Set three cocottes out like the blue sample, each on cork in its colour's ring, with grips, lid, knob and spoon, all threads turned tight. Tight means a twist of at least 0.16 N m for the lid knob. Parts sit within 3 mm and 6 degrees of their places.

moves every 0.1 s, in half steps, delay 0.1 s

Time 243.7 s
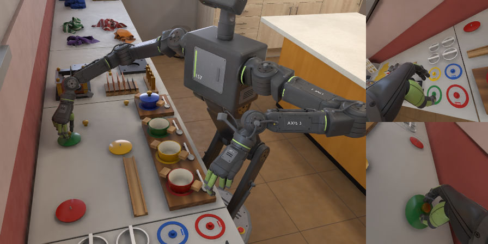C534 R378721550500600500485500401034t515523624i524571625m507572625r490540566l479540559e436654618 L532675427500600500574500567052t515487624i524419626m506420625r490460566l478461560e627624445

R503496499499440502500
R502496501500468500500
R501496503500486500500
R503498503
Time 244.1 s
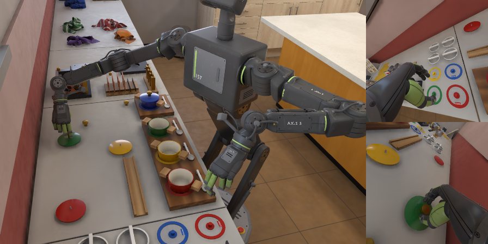C534 R378721549500600499528499404034t515523624i524571625m507572625r490540566l478539560e432656604 L532675427500600500574500567052t515487624i524419626m506420625r490460566l478461560e627624445

hold
hold
R500498500t500507500i500493500m500492500
R496496500t500511500i500489500m500488500
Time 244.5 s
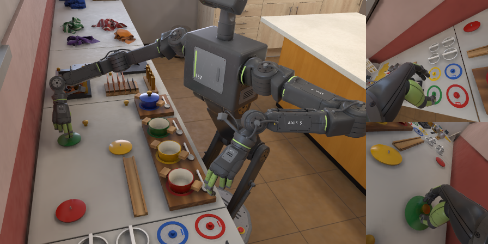C534 R378721550500600499530499405034t515523624i524571625m507572625r490540566l478539560e432656603 L532675427500600500574500567052t515487624i524419626m506420625r490460566l478461560e627624445

R495496502t500501500i499500500m500499500
R497496501t500504498i499501499m499500498r500500499l500501499
R500498500t501512496i499498498m499496496r500500497l501500497
R502500501t501518495i499493498m499492497l501501497
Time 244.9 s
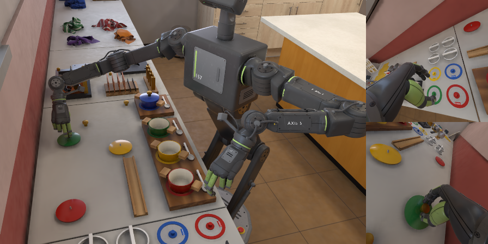C534 R377721550500600499530500405024t516528624i523566625m506567625r490540565l478539559e432656602 L532675427500600500574500567052t515487624i524419626m506420625r490460566l478461560e627624445

R502502501500504500500t501516496m500493498r500500497
R503504499500518500500i499492499m500492498r500500497l501500498
R503506499502538501500t501516495i499492498r500500497l500500498
R501506503502564501500r500500497l500500498
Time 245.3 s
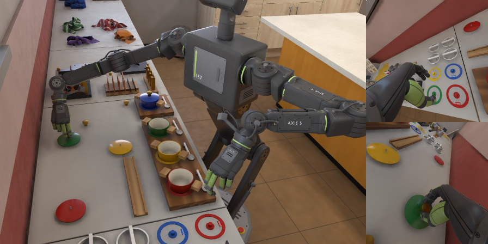C534 R377721550499600499524500403021t515530623i523565625m506565624r490540562l479540556e432656604 L532675427500600500574500567052t515487624i524419626m506420625r490460566l478461560e627624445

R503506503502584501500i499493498r500500497l500500498
R503506503500594500500
R502508505501590503500r500501498l500501498
R503508508507578510500
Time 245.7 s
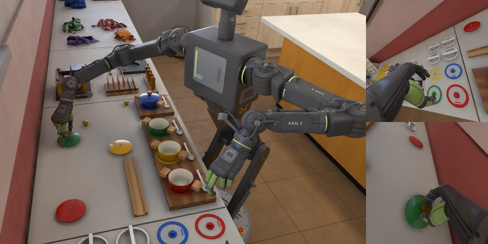C534 R377721550499600501460500408020t515530623i524565624m506565624r490540558l479540553e438653622 L532675427500600500574500567052t515487624i524419626m506420625r490460566l478461560e627624445

R504508506509576509500
R505508502500592500500r499501499l500501499
R504506500491610496500
R504506502493608497500
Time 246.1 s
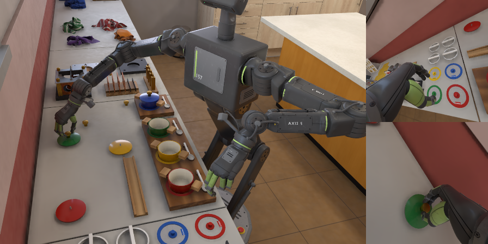C534 R377721550498600504419500441020t514530623i524565625m506566625r490541557l478541552e439653624 L532675427500600500574500567052t515487624i524419626m506420625r490460566l478461560e627624445

R504506502498598499500t504515496m500491497r500502499
R504506502502594501500
R504506502502592501500
R504506502503592499500
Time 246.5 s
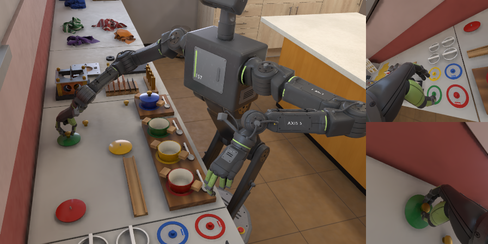C534 R377721550500600500402500521020t515530623i524565625m506566625r490543556l478542551e439666610 L532675427500600500574500567052t515487624i524419626m506420625r490460566l478461560e627624445

R505506502503592499500
R506506501503572499500
R506506501503536499500
R505506502
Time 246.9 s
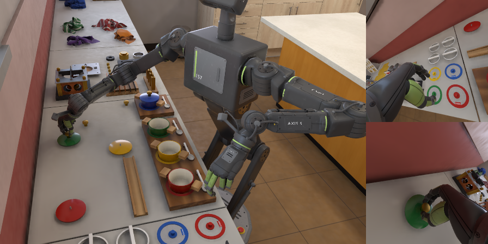C534 R377721549500600500429500571020t515530623i524565625m506566625r490543556l478541551e439670595 L532675427500600500574500567052t515487624i524419626m506420625r490460566l478461560e627624445

hold
hold
R501500503t501508498i499496499m500496499
R504502502498500499500t499500500i500499500m500499500
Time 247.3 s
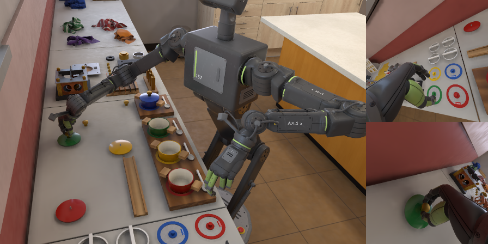C534 R377721549500600501430500571021t515530624i524565625m506566625r490543556l478542551e439670595 L532675427500600500574500567052t515487624i524419626m506420625r490460566l478461560e627624445

Rt500498500i500502500m500502500
R505502502500494500500t500496500i500504500m500504500
R503502503501460498500
R501500503498422499500
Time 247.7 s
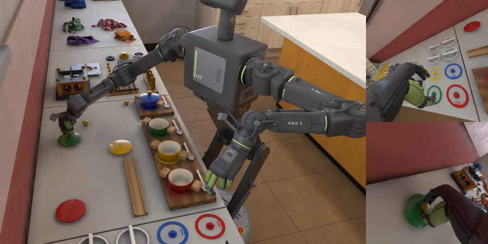C534 R378722549501600500422500562028t515527624i524570625m506570625r490543556l478541551e439670599 L532675427500600500574500567052t515487624i524419626m506420625r490460566l478461560e627624445

R500498504498406499500t500498500r500500501l500500501
R503498503498402499500t500498500r500498504
R502496501498402499500t500497500i500501500m500501500r500499503l501498505e502450580
R500496500498404499500r500498506l500499503
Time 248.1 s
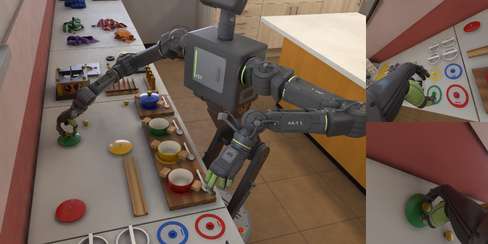C534 R378722550501600501400501504031t515525624i524570625m506570625r490541558l478541552e440665613 L532675427500600500574500567052t515487624i524419626m506420625r490460566l478461560e628624445

R499496502498410499500r500499505
R501498503498416499500r500499505l500500502e494450534
R501496503496424500500r500500502
R498494504496434500500t500499500r500500502
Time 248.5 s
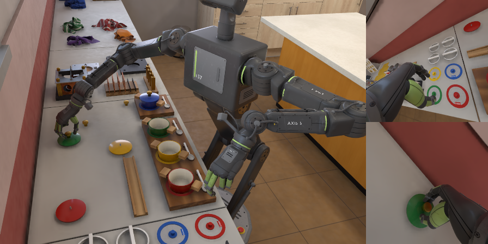C534 R378722550501600502419502441033t515523624i524571625m506571625r490540564l478540556e439654624 L532675427500600500574500567052t515487624i524419626m506420625r490460566l478461560e627624445

R497494501498440499500t500499500l500500502
R497494501500438500500t500500501
R500496500499436502500t500500501
R502496501497436501500l501500501
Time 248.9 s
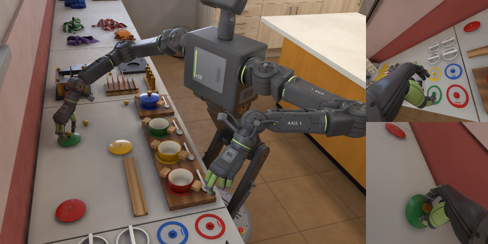C534 R377721550500600501460501409034t515522624i524571625m506571625r490540566l478540558e437652622 L532675427500600500574500567052t515487624i524419626m506420625r490460566l478461560e627624445

R503496499498430499500
R503496499500418500500l501499501
R503496499500416500500
R503496499497440501500
